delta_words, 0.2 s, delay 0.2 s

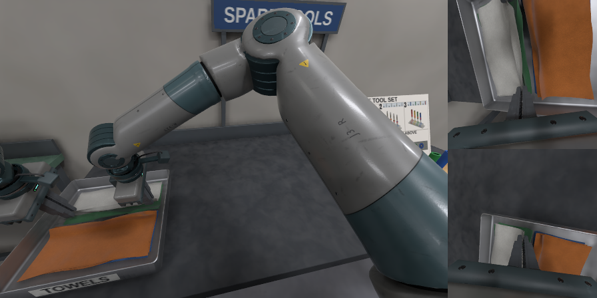R -234 409 360, -7 94 32, 18 33 -93, 4. L -451 412 316, -6 94 33, 18 34 -92, 4. Base. Head -11 32. Camera 450, 0 53 85, 100 0 0

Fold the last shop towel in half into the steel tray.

R right 2 open 2 L right 1 open 2 B500500500
